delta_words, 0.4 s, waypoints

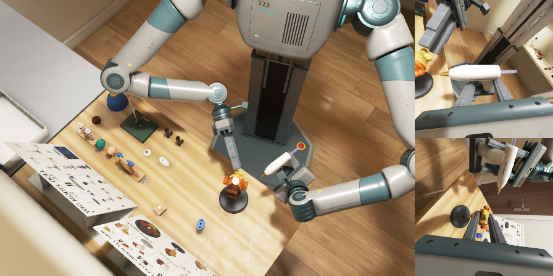R 61 1253 561, 26 48 -84, -16 -84 -53, 26. L 227 1236 566, -3 58 81, 68 -59 44, 47. Base. Camera 1423, -3 88 47, 100 3 0

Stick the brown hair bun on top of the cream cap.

R left 62 up 29 away 14 tipnear 8 cw 1 tipleft 1 open 24 L right 0 close 1 B500500500
